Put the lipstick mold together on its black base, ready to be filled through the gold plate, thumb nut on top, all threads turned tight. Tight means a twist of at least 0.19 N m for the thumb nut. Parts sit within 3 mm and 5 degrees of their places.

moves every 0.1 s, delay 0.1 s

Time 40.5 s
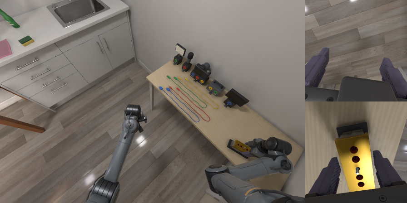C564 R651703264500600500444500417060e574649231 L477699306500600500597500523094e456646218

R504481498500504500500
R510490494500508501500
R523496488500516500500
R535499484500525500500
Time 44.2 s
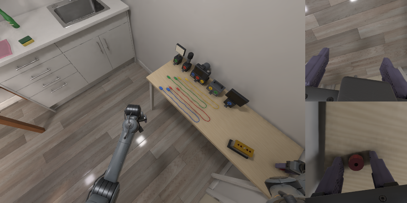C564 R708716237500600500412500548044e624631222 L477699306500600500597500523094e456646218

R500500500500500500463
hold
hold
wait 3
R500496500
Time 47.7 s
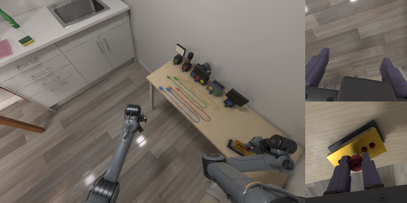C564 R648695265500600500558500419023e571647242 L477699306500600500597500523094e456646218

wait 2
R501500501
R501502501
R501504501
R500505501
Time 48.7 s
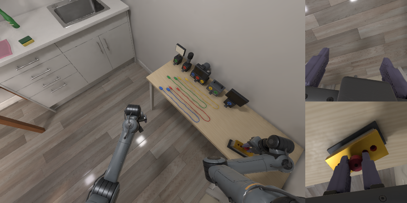C564 R649698266500600500558500419023e572648239 L477699306500600500597500523094e456646218

R500504500
R500505500
R500500500
hold
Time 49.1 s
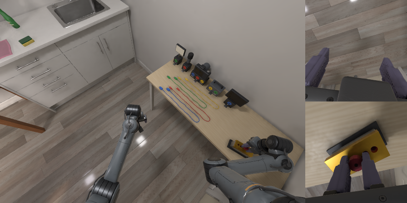C564 R649699266500600500558500419023e573648238 L477699306500600500597500523094e456646218

hold
hold
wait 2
R500500500500517500500
R501501499500536500500
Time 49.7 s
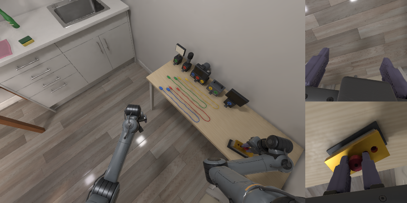C564 R649699266500600500558500419023e573648238 L477699306500600500597500523094e456646218

R501501499500546500500
R501501499500551500500
R500501499500554499500
R500501499500555499500
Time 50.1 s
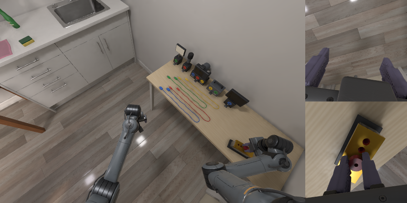C564 R649699266500600500497500400023e571649233 L477699306500600500597500523094e456646218

R500501499500554500500
R500501499500554500500
R500501499500554500500
R500501499500554500500
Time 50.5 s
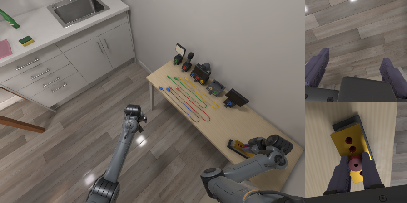C564 R649699265500600500424500436023e570650226 L477699306500600500597500523094e456646218

R500501499500554500500
R500501499500554500500
R500501499500554499500
R500501499500554499500
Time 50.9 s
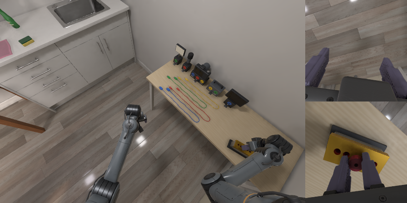C564 R648699265500600500401500513023e570650222 L477699306500600500597500523094e456646218

R500501500500554499500
R500501500500554499500
R500501500500554499500
R500501500500554500500
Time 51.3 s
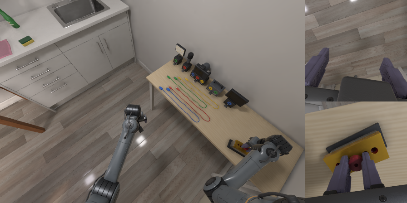C564 R648699266500600499443500582023e572650218 L477699306500600500597500523094e456646218

R500501500500554500500
R500501500500554500500
R500501500500554500500
R500501500500554500500
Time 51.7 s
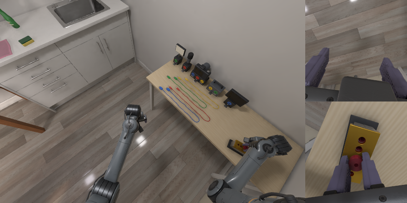C564 R648699266500600500523500597023e576650215 L477699306500600500597500523094e456646218

R500501500500554500500
R500501500500554500500
R500501500500553500500
R500501500500553500500
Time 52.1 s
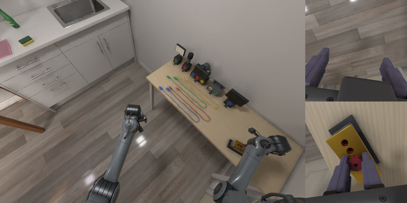C564 R648699266500600500582501557023e581649213 L477699306500600500597500523094e456646218

R500501500500554500500
R500501500500554500500
R500501500500554499500e508498499
R500501500500553500500e501500500
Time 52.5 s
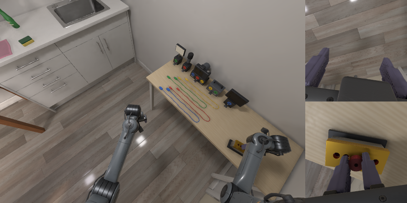C564 R649699266499600500595501468023e588648212 L477699306500600500597500523094e456646218

R500501500500548500500e500500500
R500501500500540500510e501500500
R500500500500524500500
hold
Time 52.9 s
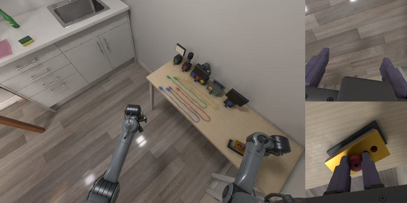C564 R649699266500600500550500413023e589648212 L477699306500600500597500523094e456646218

hold
hold
hold
R500500500500497500500
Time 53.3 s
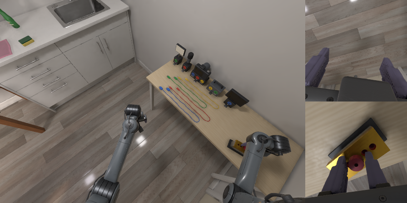C564 R649699266500600500544500410033e589648212 L477699306500600500597500523094e456646218

R500500500500483500500
R500500500500467500500
R500500500500455500500
R500500500500448500500
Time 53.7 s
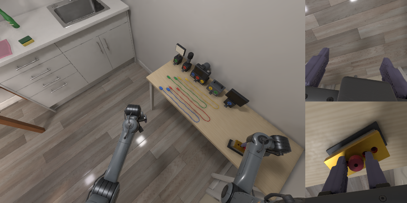C564 R649699266500600500566500424033e587648213 L477699306500600500597500523094e456646218

R499500501500446500500
R499500500500446500500
R500500500500446500500
R500500500500446500500
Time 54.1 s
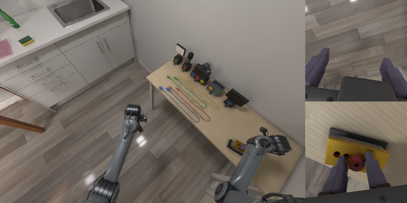C564 R648699266499600499600501496033e581649213 L477699306500600500597500523094e456646218

R500500500500447500500
R500500499500447500500
R499500499500446500500
R500500500500446500500
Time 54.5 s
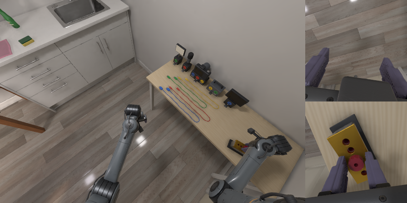C564 R648699265500600499570501571033e576650215 L477699306500600500597500523094e456646218

R500500500500446500500
R500500500500446500500
R500500500500446500500
R500500499500446500500
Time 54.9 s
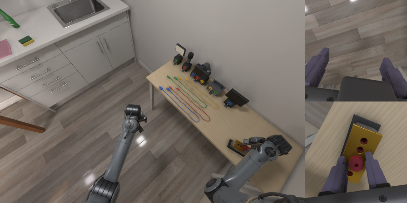C564 R648699265500600499494501600033e572650217 L477699306500600500597500523094e456646218

R500500500500447500500
R501500500499447500500
R501500500499446500500
R501499500500446501500
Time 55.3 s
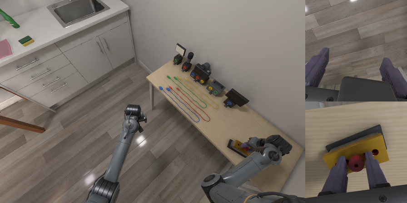C564 R648699265501600499423501563033e570650221 L477699306500600500597500523094e456646218

R500500500500446501500
R501500500500446500500e501498514
R501500500500446500500
R500500500500446500500
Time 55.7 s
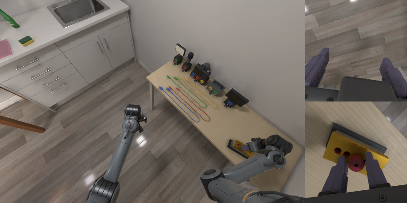C564 R649699265500600500401500485033e570650227 L477699306500600500597500523094e456646218

R500500500500447500500
R500500500500447500500
R500500501499446500500
R500500501499446500500
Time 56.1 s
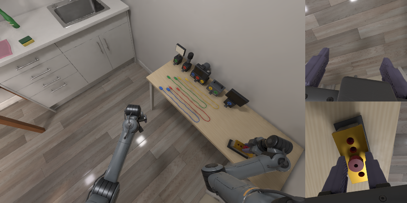C564 R649700265500600500444500417033e571649232 L477699306500600500597500523094e456646218

R500500500500446500500
R500500500500447500500e502498509
R500500500500452500500e501499504
R500500500500460501500e500500501
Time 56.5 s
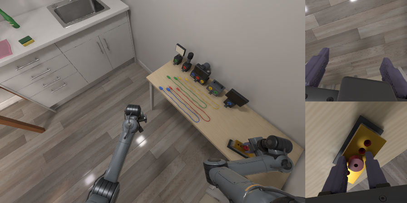C564 R649700266500600500524500403033e573648237 L477699306500600500597500523094e456646218

R500500501500477500500
R499500500500492500500
hold
hold
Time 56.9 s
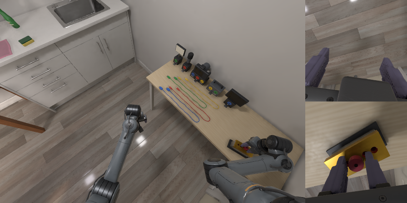C564 R649700266500600500559500419033e573648238 L477699306500600500597500523094e456646218

R501500500500501500467
hold
hold
hold
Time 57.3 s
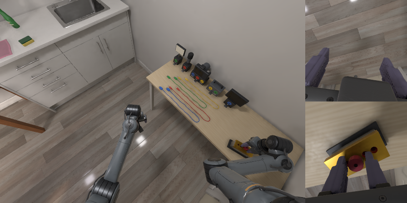C564 R649699266500600500558500419033e573648238 L477699306500600500597500523094e456646218

hold
hold
R500500499500503500500
R500500499500517500500
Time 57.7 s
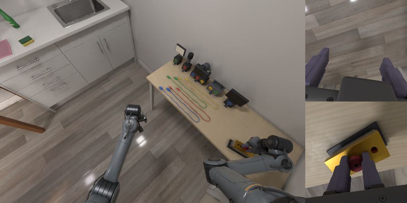C564 R649699266500600500558501419024e573648238 L477699306500600500597500523094e456646218

R500500499500533500500
R500500499500545500500
R500500499500552500500
R500500499500554500500
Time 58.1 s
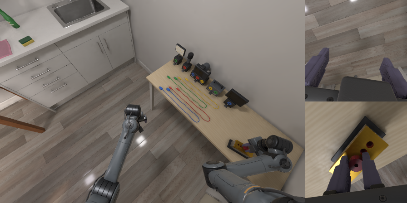C564 R649699266500600500517500402024e571649234 L477699306500600500597500523094e456646218

R500500499500554500500
R500500499500554500500
R500500499500554500500
R500500500500555500500
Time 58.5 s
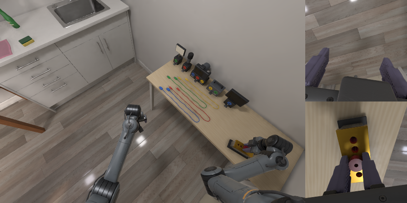C564 R649700265500600500439500421024e570650228 L477699306500600500597500523094e456646218

R500500500500555500500
R500500500500554500500
R500500500500554499500
R500500500500554499500
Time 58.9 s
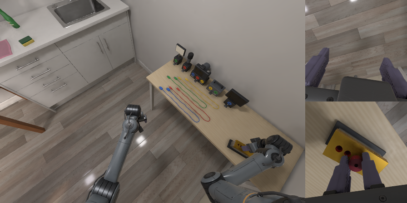C564 R649700265500600500400500493024e570650223 L477699306500600500597500523094e456646218

R500500500501554500500
R500500500501553499500
R500500500500553499500
R500500500500554500500
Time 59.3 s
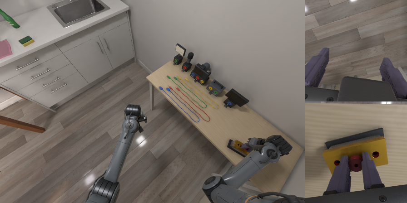C564 R648700265500600500427500569024e571650218 L477699306500600500597500523094e456646218

R500500500500554500500
R500500500500554500500
R500500500500554500500
R500500500500554500500
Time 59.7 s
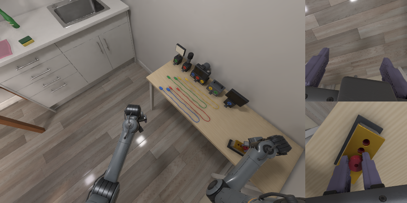C564 R648700266500600499492501600024e575650215 L477699306500600500597500523094e456646218

R500500500500554500500
R500500500500554500500
R500500500500554500500
R500500500500554500500
